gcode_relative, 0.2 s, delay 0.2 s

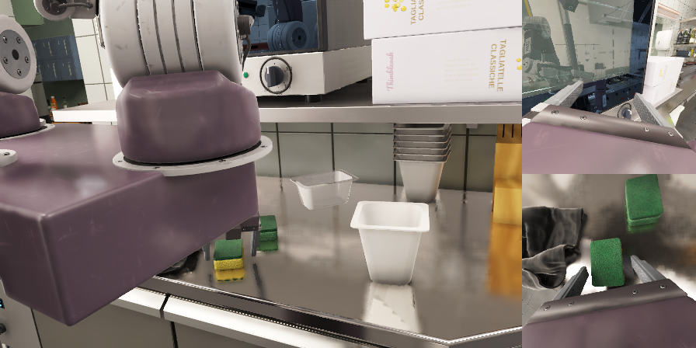R 461 132 28, 31 38 -87, 69 -72 -7, 94. L 482 170 568, 88 -47 -7, -47 -85 -26, 110. Camera -227 -468 469, 78 56 -28, 56 -82 -8

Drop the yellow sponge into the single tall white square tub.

T1 G91 G1 X-0.3 Y-0.2 Z0.8 A0.0 B-0.4 C0.0 S54.0
